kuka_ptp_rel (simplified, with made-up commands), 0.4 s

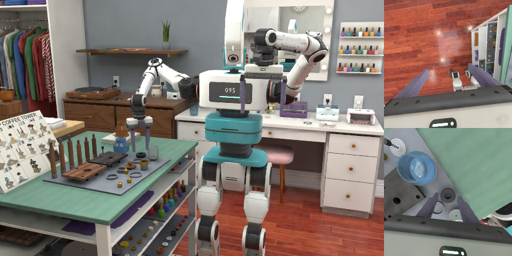R joints 63 131 -92 137 85 -62 144, 144 -475 58, 0 0 -100, -68 73 0, 62. L joints 139 25 -123 72 -47 97 -144, 497 195 375, 0 0 -100, 0 -100 0, 128. Torso joints 391. Base. Camera 1813 364 654, -92 -30 -25, -31 95 0

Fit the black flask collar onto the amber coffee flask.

R: PTP_REL {A1 -0.70, A2 -2.80, A3 -4.13, A4 -1.11, A5 -4.20, A6 3.46, A7 2.46}
L: PTP_REL {A1 0.03, A2 0.09, A3 -0.01, A4 0.13, A5 -0.02, A6 -0.05, A7 0.03}
